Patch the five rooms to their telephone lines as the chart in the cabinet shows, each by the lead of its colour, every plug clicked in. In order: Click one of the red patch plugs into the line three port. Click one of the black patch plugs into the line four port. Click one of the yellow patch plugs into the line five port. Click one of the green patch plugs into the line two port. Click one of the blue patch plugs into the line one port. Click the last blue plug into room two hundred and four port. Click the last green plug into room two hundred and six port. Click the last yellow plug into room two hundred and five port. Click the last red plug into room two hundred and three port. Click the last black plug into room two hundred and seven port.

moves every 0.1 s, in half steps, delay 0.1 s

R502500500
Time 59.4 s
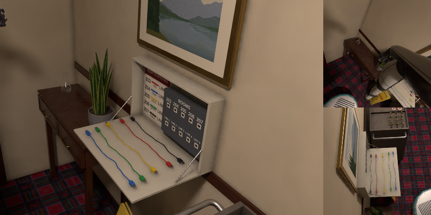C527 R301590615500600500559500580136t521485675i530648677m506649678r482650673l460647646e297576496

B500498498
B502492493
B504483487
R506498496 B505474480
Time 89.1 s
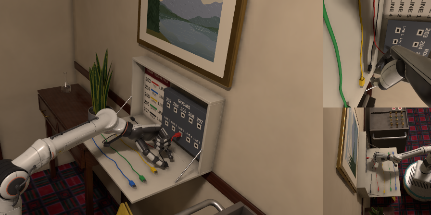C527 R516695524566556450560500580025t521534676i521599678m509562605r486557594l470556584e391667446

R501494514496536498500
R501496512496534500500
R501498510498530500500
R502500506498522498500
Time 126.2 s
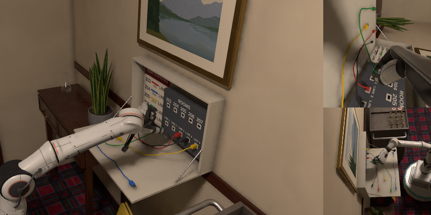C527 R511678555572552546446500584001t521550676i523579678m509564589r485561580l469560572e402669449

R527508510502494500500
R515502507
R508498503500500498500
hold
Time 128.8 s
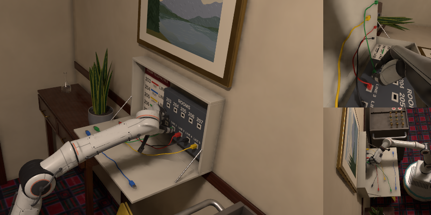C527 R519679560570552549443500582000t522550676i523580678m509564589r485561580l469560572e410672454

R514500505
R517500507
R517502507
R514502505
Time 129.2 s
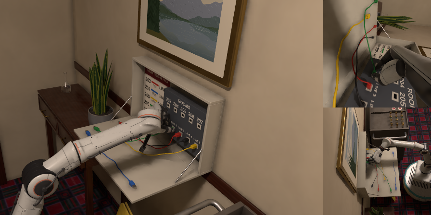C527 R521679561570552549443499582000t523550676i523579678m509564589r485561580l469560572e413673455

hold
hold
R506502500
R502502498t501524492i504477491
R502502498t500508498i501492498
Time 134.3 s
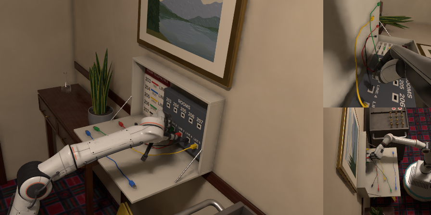C527 R524680547570553547445499583000t521554677i523575679m509562597r486557586l470557578e411671450

Rm500500496r499501496l500501497
R515502507m500500496r499501496l500501497
hold
Rm500501497r500502498l500501498
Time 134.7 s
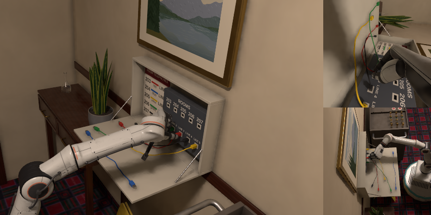C527 R524680548570554547445499583000t521554677i523575679m509562592r486558582l469559574e411671451

hold
R510502503
R502502498t504534486i506467485m500501499r499502499
R502502498t503523490i504478490m500500503r500500502l501499502
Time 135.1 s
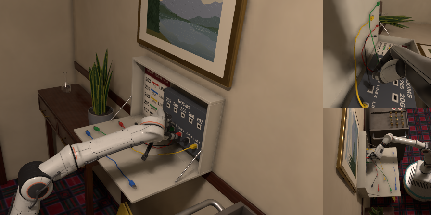C527 R524680547570553547445499583000t521554677i523575679m509563590r486560580l469560572e411671450

Rt502504497i500503499m500499506r500499505l501498504
Rt501490500i498515501m500498513r500497511l501497510
Rt501488500i498519501m500499507r500498507l501497509
Rt500486501i498515500m500500504
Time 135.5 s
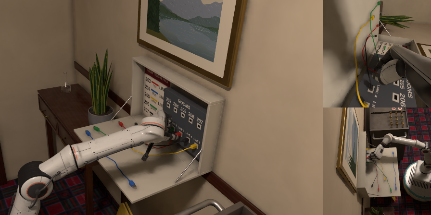C527 R525680548571553547445500583005t522548676i522587679m509561600r486558589l470556581e410671450

Rt500494500i500505499m500500503r500500503
Rt500499500i500499499m500500503l500500502
Ri500498500m500500503r500500503
R490492493m499500503r500500503
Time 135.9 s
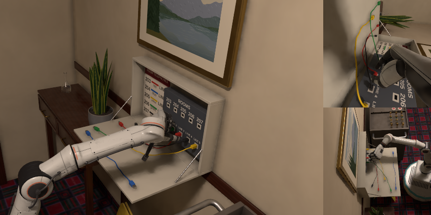C527 R525681548571553547445500583013t522542676i522591678m509562603r486558592l469556584e410671450

R479484486t500497500i500503500
R466472477t500492500i500508500
R456466469500502502500
R451468462500506502500i499505500
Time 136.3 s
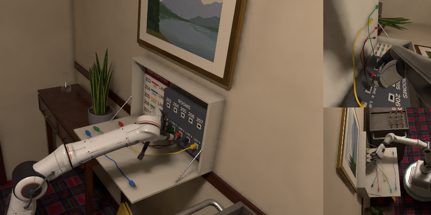C527 R520677544571553547445499583020t521537676i522596678m508562606r486558594l469556585e406670448

R451472462500510502500
R457484463500518500500
R463496465500528500500
R468506468498534502500
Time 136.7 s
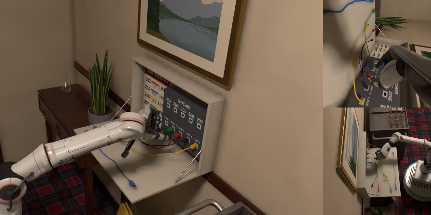C527 R510673536575553539454499589024t521534676i522599678m508562606r486558594l469556585e393667442

R470508470498534502500
R472510468498536500500
R472510468498536500500
R474510468500536500500
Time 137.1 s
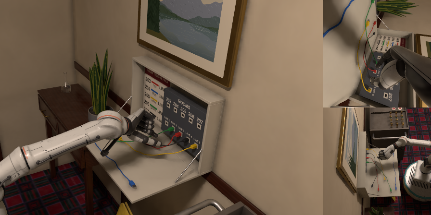C527 R505675528583554517480499598024t521534676i522599678m508562606r486558594l469556585e378667435

R474510468500536500500
R474508470498536500500
R476508470498534500500
R478510470498536500500
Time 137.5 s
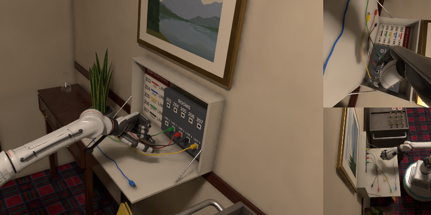C527 R499678520584554492510499600024t521534676i522599678m508562606r486558594l469556585e370669426

R478510470498536500500
R478510470498536500500
R479508466498538500500
R480508466498538500500
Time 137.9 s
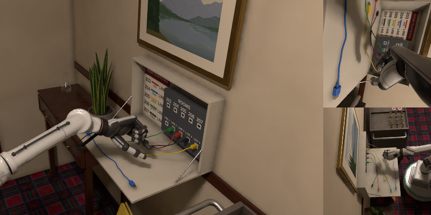C527 R494680513580554473533499594024t521534676i522599678m508562606r486558594l469556585e371669422

R482510469498538500500
R482512469498538500500
R480510468498538500500
R480510468498538500500
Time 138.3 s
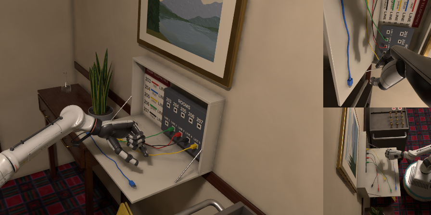C527 R489682504568554450560498580024t521534676i522599678m508562606r486558594l469556585e375669422

R482512469498540502500
R484514469498538502500
R484516471498534502500
R488528477496526502500
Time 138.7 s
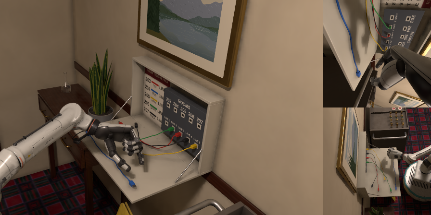C527 R485685497555554436577498564024t521534676i522599678m508562606r486558594l469556585e378668425

R493538485496518502500
R496540494
R498532498
R500520498
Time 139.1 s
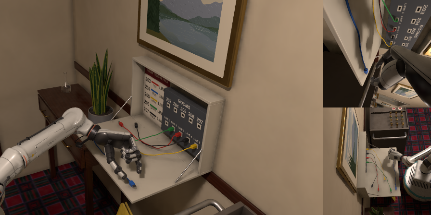C527 R483693494547553430583499556024t521534676i522599678m508562606r486558594l469556585e379667428

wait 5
R500500498
hold
hold
hold
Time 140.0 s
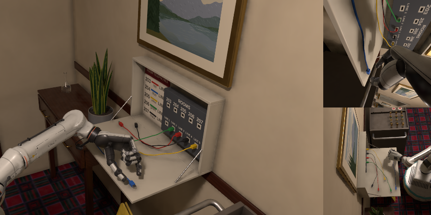C527 R483694494547553430583500555024t521534676i522599678m508562606r486558594l469556585e379667428

R500506498t500506500i500495500
R500514498
R500516496i500495500
R500514496t500504500i500494500
R500514496t500503500i500494500
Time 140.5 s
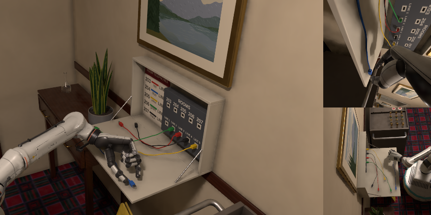C527 R483697494547553429583500555017t522540676i522595678m508561605r486558594l469556585e379667428

R500514496t500503500i500494500
R500512498t500503500i501494500
R500512498t500504500i501494500
R500510498i501494500
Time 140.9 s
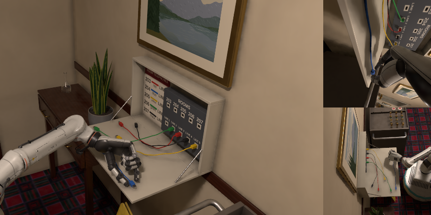C527 R483700494547553430583500555009t522544676i523587679m508561605r486558594l469556585e379668427

R500506498t499504500i500494500
Rt500504500i500494500
R498500498t499504500i500493499
R498492498t500501500i500496499
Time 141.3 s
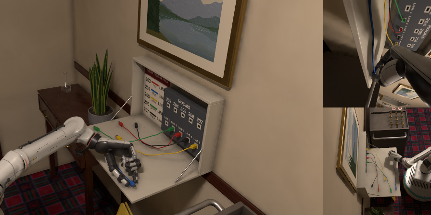C527 R483701494547553430583500556003t521548677i523582679m508561605r486558594l469556585e379668427

R500482498t501511497i502486495m501500498r500500498l501500498
R500472498t502522492i504478491m501500495r500500496l501501496
R500466498t502516495i503485495r500500496
R500468498m500500495r500500496l501501496
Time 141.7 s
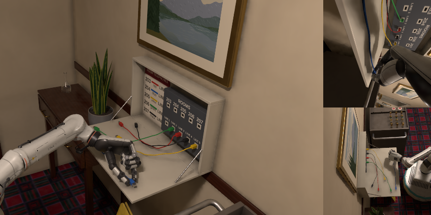C527 R483698494547553430583500556001t521548677i523579678m509562603r486557592l470556583e379668427

R500476498t502514496i502486495m500500495r500500496l501501497
R500486498r500500496l501501497
Rm500500496r500501496l500501497
Rm500500496r500501496l500500497
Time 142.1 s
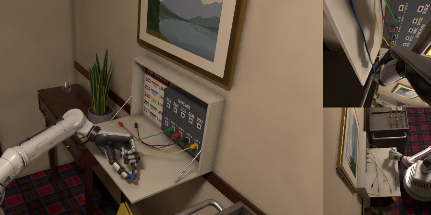C527 R483693494547553430583500555001t521549676i523579678m509562597r486558587l470557578e379667428

R500500498m500500496r500501496l500500497
R500498498m500500496r499501496l500501497
R500484500
R500468504500496500500m500501497r499501497l500501498
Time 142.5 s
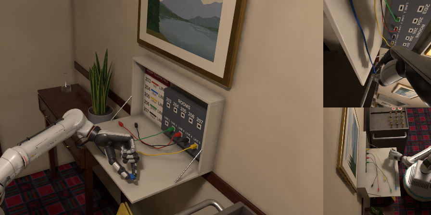C527 R483692494547553429583500555001t521549676i523579678m509562592r486559582l469558574e379667428

R501462516500490500500
R504462528502482500500t502516495i503484494m500502498r500502498
R505472540500474500500r500502499
R506480549500468500500t502519494i503481493
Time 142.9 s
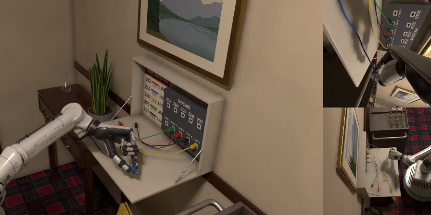C527 R484686498552553433579500561001t521549676i523579678m509563590r486559580l469559573e380667428

R508484553502464498500t503522492i504478491
R508484553502462498500t503525491i504475490
R508484551502460500500t504528490i505472488
R508486553502460500500t504530488i505469486
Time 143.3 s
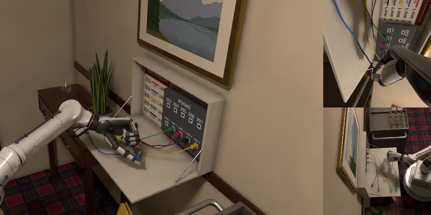C527 R486682510567552448561500579001t521549676i523579678m509564589r486561579l469559573e379668427

R510484553502462500500
R510486551502462500500
R510488551504462500500
R510490551504462500500
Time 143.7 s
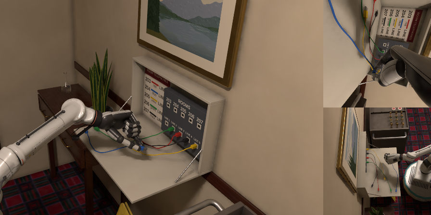C527 R489679523579553468537501593000t521550676i525579679m509564589r486561579l469559573e378668427

R512492551502462500500
R514494551502462500500
R514494551504462500500
R514496549504462500500
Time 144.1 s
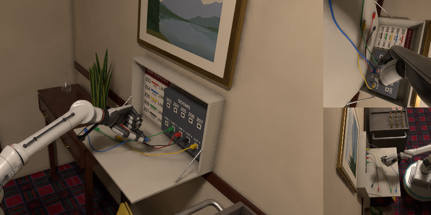C527 R492677536584553491510501599000t521550676i525579679m509564589r486561579l469559573e378667430

R514498551502460498500
R516496551502462498500t505529489
R516496551502462500500
R518498552502462502500
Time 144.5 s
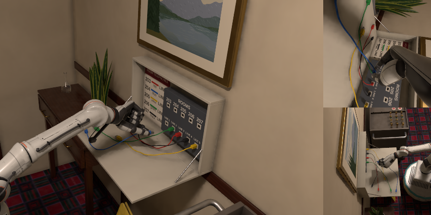C527 R495676549584553514483501598000t521550676i525579679m509564589r486561579l469559573e382667435

R520498550504464500500
R522500548504464500500
R529506540502468500500
R538512531502474500500t506530489
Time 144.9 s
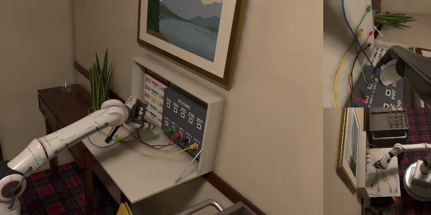C527 R499676563575553539454500589000t521550676i525579679m509564589r486561579l469559573e395668447

R540514523502482500500
R539512517502488500500
R529508512
R519502508
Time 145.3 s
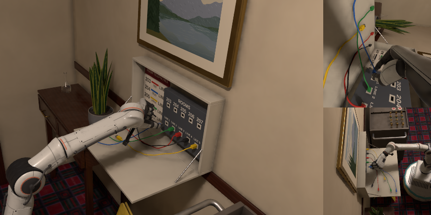C527 R507679569570553548443500582000t522550676i525579679m509564589r486561579l469559573e405670454

Rt506527490i504471487
Rt505520493i502478491m500500499r499501499l500501499
Rt505513496i502486495m500500498
Rt503513496m500500499
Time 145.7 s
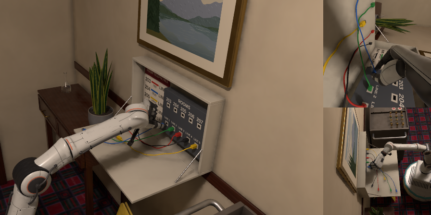C527 R509679570570553548444500583001t523549676i523579678m509564589r485561579l469560572e406670454

hold
Rm500500501
Rt501514496
R498496496
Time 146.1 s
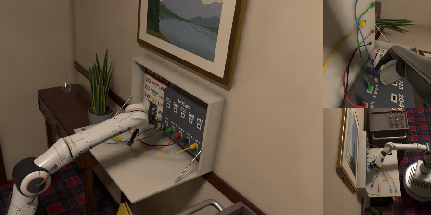C527 R509679570570553548444500583002t524549676i523579679m510564588r485561579l468560572e406670454

hold
hold
hold
R502496502
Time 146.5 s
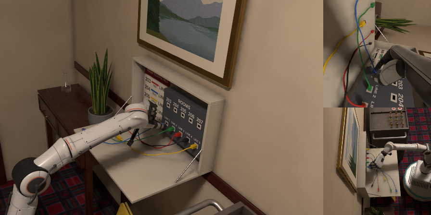C527 R509679570570553548444500583002t524549676i523579679m510564589r485561579l468560572e405670454

R504496504
R504498504
R504498502
R506498500
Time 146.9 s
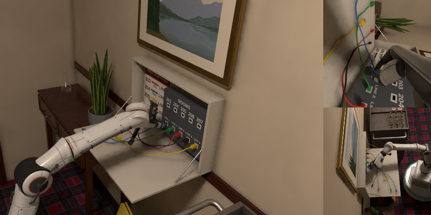C527 R510679571570553548444500583002t524549676i523579679m510564589r485561579l468560572e407671455

R508498503
R508496503t500514496
R508498503t500515495i502484494
R508498501t500519494i503481493
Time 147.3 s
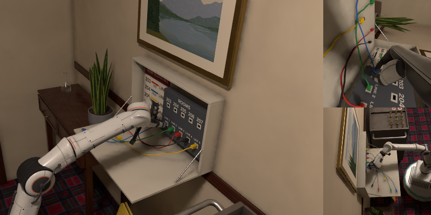C527 R511679572570553548444500583002t524549676i523579678m510564589r485561579l468560572e408672456

R506500500t501522492i504478491
Rt502525491i505475489
Rt502528490i505472488
Rt502530489i504469486
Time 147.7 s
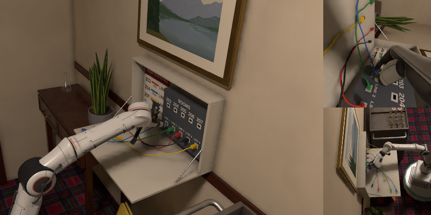C527 R512679572570553548444500583001t523550676i525579678m510564589r485561579l468560572e409672457

Rt502530488
hold
hold
R508500501
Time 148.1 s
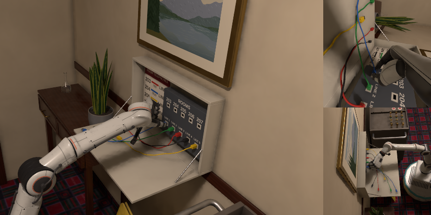C527 R512679572570553548444500583001t523550676i523579678m510564589r485561579l468560572e409672457

R516502503
R520502506
R519502508
R516502505
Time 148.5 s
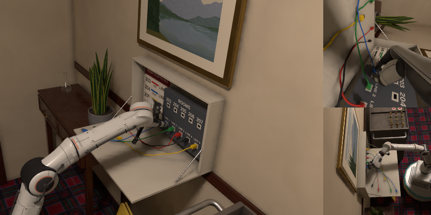C527 R513679573570553548443499582000t523550676i524579678m510564589r485561579l468560572e411673458

R514502503500500498500
hold
hold
R508502501
R504502498t501522492i504476490
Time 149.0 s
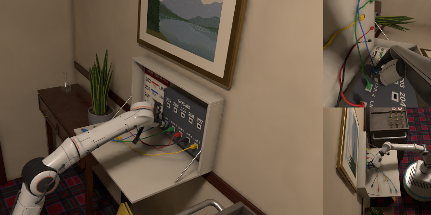C527 R513679573569553548443500582000t524550676i524579678m510564589r485561579l468560572e412673458

R504502498t500508498i501491497
R504502498t500499500i499500500
Rt500499500i499501500
Rt500498500i499501500
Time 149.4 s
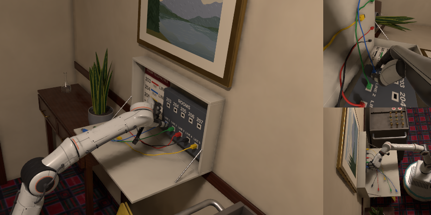C527 R513679573570553548443500582002t523549676i524580679m510564589r485561579l468560572e411673458

Rt501498500i500502500
Rt500494500i499506499m500499502r500499502l500499502
Rt499493501i498509499m500500503r501495505l502496504
Rt498496501m499499507r500499507l502495506
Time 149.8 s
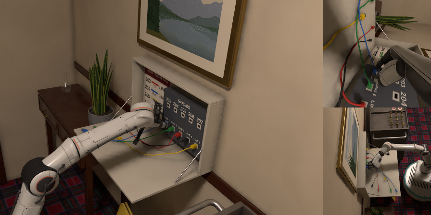C527 R514679573570553548443500582007t524546676i523584679m510564589r485561579l468560572e411673458

Rt499500501i499504500m500496509r501496507l501498505
R496496496t499501500m499498510r500499509l500499504
R490490493t499501500i500499500m500501506
R483484487t499497500i499502500m500502505r500501505l501500502
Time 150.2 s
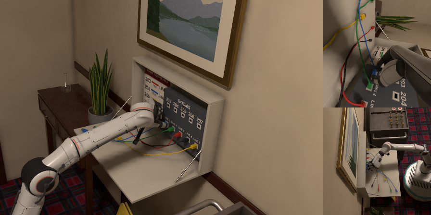C527 R514679573570553548443500582012t522543677i522592678m509560599r486556588l469556579e411673458

R470474478t499491500i499507500m500500503l501500502
R458468471m500500503r500500502l501500502
R448464466m499500502l500500503
R447466462500500502500
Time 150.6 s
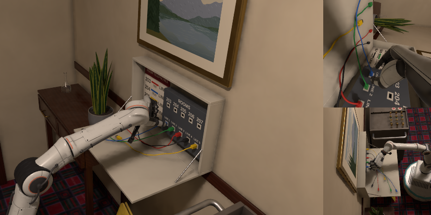C527 R508675569570552548443500582022t521536677i521597678m509562604r486557593l470555581e406670454

R453470464l500500503
R462480471
R479490484
hold
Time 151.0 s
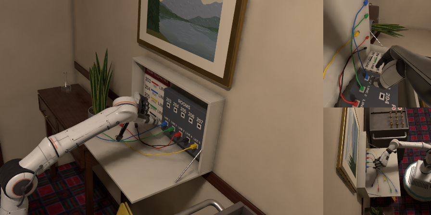C527 R497669562570552549443499582025t521534677i521598678m508562605r486557594l469555585e396668447

R500500498
hold
hold
R500492498
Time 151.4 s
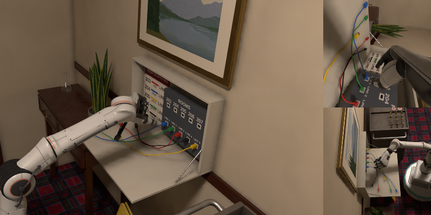C527 R497669562570553548443499582025t521534677i521598678m508562605r486557594l469555585e396668447

R500484498e500486500
R500474496e498472500
R498466496e498464498
R498460498e500462500
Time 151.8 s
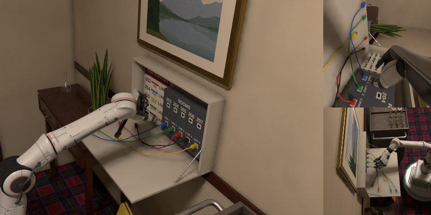C527 R497665561570553548443499582025t521534677i521598678m508562605r486557594l469555585e396665447

R498450498e502460502
R498446498e504460502
R500452498e502460502
R500458498e500458500
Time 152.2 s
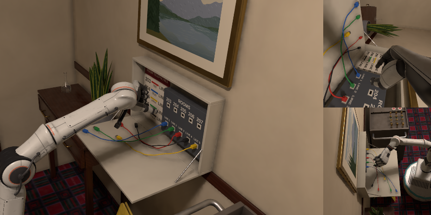C527 R497654562570553548443499582025t521534677i521598678m508562605r486557594l469555585e397656448

R498456496i500501500l501500500e500458500
R498456496e498460500
R498460496e498460500
R500460498e500460500
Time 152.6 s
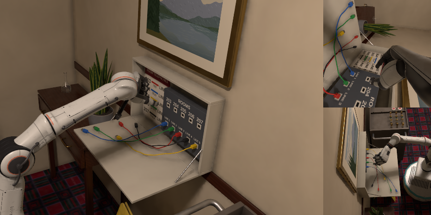C527 R497644561570553548443499582025t521534677i522599678m508562605r486557594l470555585e397645448

R500458498e500458500
R498456498e500458500
R498454498e500460500
R498456496e500460500
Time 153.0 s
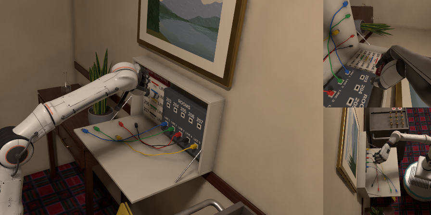C527 R497636562570553548443499582025t521534677i522599678m508562605r486557594l470555585e397638448

R500462496e498460500
R500460498e500460500
R498456498e500458500
R498458496e498458500
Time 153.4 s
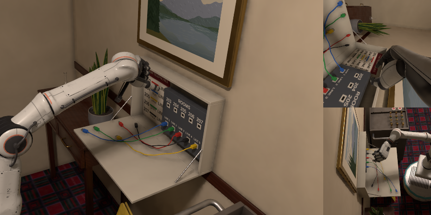C527 R497626562570553548443499582025t521534677i522599678m508562605r486557594l470555585e397627448

R498456496e500458500
R498458498e500460500
R498458498e500460500
R500458498e500460500
